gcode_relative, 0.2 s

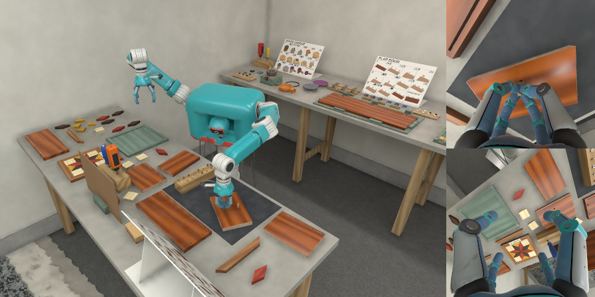R 369 -288 344, -1 0 -100, 99 -13 -1, 96, tips 0 -55 123, 55 0 123, 0 55 123, -55 0 123. L 637 271 48, 1 0 -100, -38 -93 0, 1, tips 0 6 121, 8 0 121, 0 -9 122, -7 0 121. Base. Camera 1568 715 967, -77 -37 -52, -42 91 -2

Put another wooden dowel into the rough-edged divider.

T1 G91 G1 X0.0 Y0.0 Z0.0 A0.0 B0.0 C0.0 S96.5
T2 G91 G1 X0.2 Y-0.6 Z-5.1 A0.0 B0.0 C0.0 S0.0
